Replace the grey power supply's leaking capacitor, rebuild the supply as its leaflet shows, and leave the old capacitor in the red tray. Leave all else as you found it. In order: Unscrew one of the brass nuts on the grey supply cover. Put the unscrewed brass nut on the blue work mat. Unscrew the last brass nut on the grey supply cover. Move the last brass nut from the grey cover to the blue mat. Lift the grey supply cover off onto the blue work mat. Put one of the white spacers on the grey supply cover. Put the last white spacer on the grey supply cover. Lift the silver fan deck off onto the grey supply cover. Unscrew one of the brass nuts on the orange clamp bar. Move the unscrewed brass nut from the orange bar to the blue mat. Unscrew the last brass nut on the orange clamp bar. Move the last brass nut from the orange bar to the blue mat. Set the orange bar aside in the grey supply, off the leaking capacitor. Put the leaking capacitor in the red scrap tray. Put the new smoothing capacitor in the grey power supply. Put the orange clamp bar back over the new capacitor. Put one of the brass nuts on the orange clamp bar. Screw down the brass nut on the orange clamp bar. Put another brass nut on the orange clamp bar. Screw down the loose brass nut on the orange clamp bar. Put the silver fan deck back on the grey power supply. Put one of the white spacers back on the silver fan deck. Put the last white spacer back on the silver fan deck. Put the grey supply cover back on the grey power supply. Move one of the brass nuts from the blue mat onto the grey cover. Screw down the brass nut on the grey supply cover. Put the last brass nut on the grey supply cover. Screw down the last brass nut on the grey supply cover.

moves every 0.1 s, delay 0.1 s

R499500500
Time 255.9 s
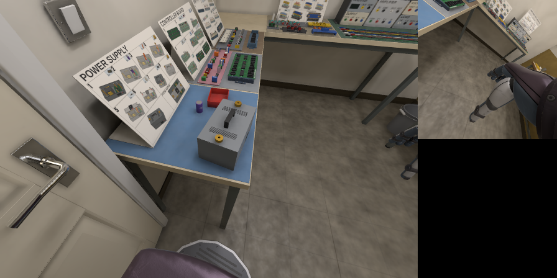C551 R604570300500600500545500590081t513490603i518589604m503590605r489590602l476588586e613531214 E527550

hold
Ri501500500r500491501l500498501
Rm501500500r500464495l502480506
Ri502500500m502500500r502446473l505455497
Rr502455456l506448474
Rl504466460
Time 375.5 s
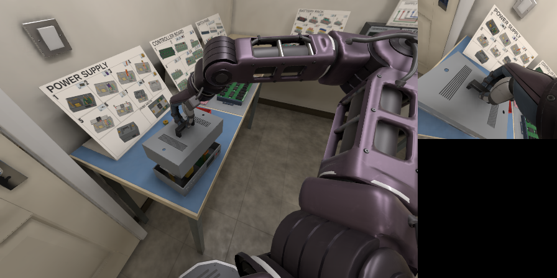C546 R483565335500600500417500556009t513529605i521550606m506551605r492534548l482534544e569522317 E469546

R476486506
R466494509500499500500
R457500511r500501499l500501499
R452504512
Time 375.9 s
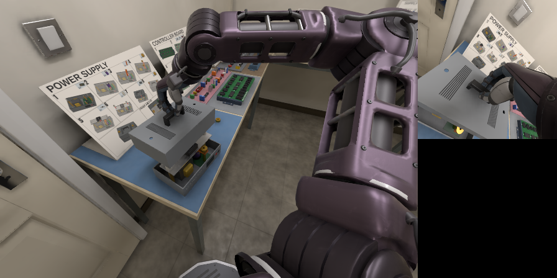C546 R472560338500600499416500555009t513529605i521550606m506551605r492534548l482534543e557517320 E469546

R453511512501499500500
R457520511e458501510
R461529510e461507510
R465535509500499501500e464513510
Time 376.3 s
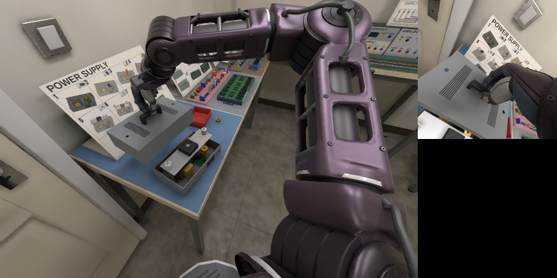C546 R455566343501600500416501554009t513529605i521550606m506551605r492535547l482535543e539517325 E469546

R473539507e471516509
R481540504
R491535501
R497529499
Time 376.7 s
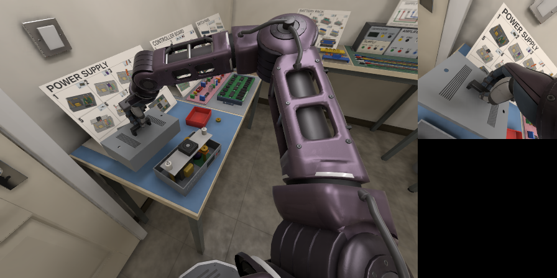C546 R445582346500600499415501553009t513529605i521550606m506551605r492535547l482535543e530523328 E469546

R500520499501500500500
R500513498
R500505498
hold
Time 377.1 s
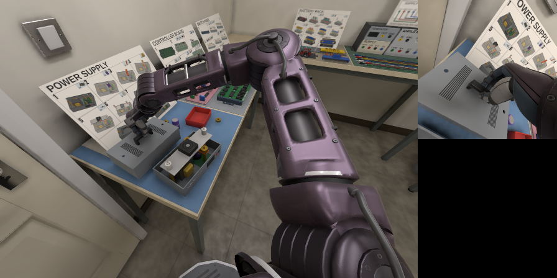C546 R444590346500600500415500553009t513529605i521550606m506551605r492535547l482535543e529527329 E469546

hold
hold
hold
hold
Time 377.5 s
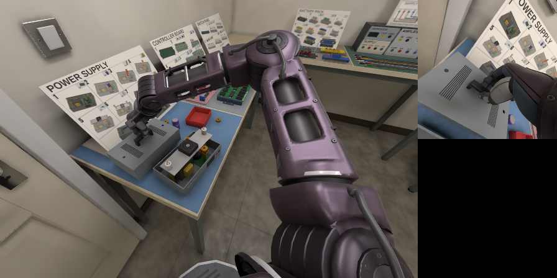C546 R445590346500600500415500553009t513529605i521550606m506551605r492535547l482535543e529527329 E469546

hold
hold
hold
R500503499500501500500
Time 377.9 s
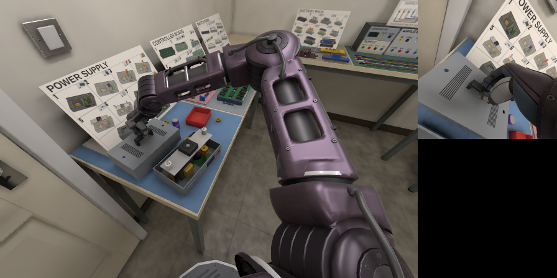C546 R445590346500600500415500553009t513529605i521550606m506551605r492535547l482535543e529527329 E469546

R499509499500502500500
R499513499
R499512499
R500510498
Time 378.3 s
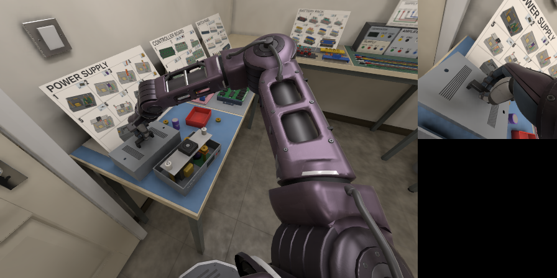C546 R444594346500600500416500555009t513529605i521550606m506551605r492535547l482535543e528529330 E469546

R500507498
hold
hold
hold
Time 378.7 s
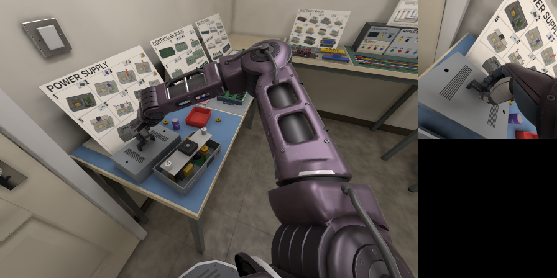C546 R444597346500600500416500555009t513529605i521550606m506551605r492535547l482535543e528531330 E469546

R499500498t501509497i499495498m499496498
Rt500499500i500499500m500499500
Rt500498500i500502500m500502500
R500498499t500496500i500505500m501504500
R500491499t500492500i500509500m500509500r500500501l500500501e501492498
R502483499i500507500m500507500r500499505l501497503
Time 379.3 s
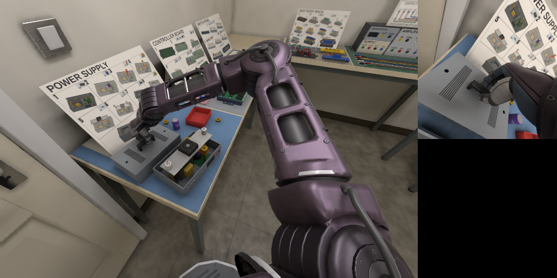C546 R444597346500600500416500555015t512525605i521553606m506554605r492535547l482535543e528531330 E469546

R509482499t500496500i499504500m499504500r500499504l500499504
R519486501500501500500l500498505
R534489504m500499500r500500502
R547491506l501499503
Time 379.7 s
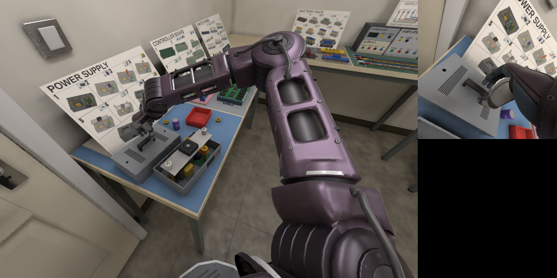C546 R451590347500600500417500555026t512520605i520559606m505559605r492534551l482533548e536527329 E469546

R555490506500501500500i500499500e554498491
R557490506r500500502
R556490506l500500501
R557491506500501499500e555519484
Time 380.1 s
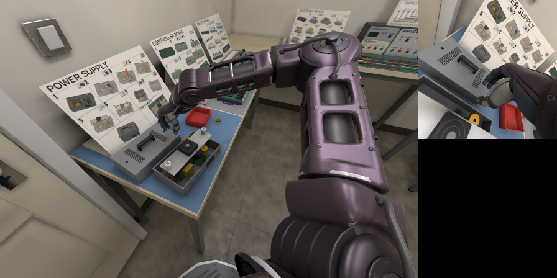C546 R471587350499600500417499556026t512520605i520558606m506558605r492534553l482532549e552527326 E469546

R553493506r499500502
R547496505
R535499504r500500501
R521502502
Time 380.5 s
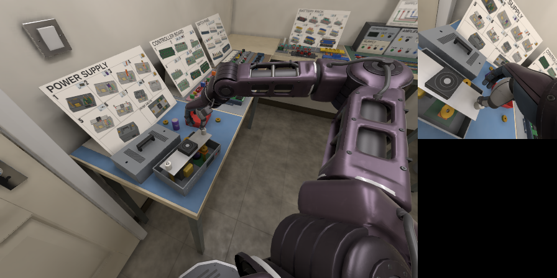C546 R492585353499600500418500557026t512520605i520558606m506558605r491534555l482533550e575535318 E469546

R510502501500501499500
hold
hold
hold
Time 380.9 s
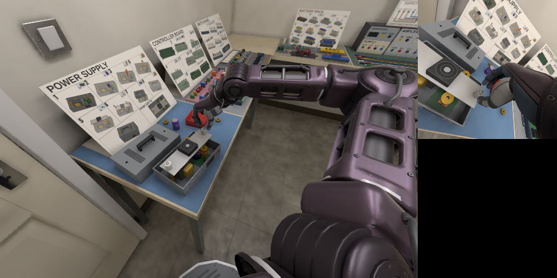C546 R495586353500600500418500558026t512520605i520558606m506558605r492534555l482532550e577537317 E469546

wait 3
R499500500
hold
hold
R499500499
hold
hold
R500506499
R500512498
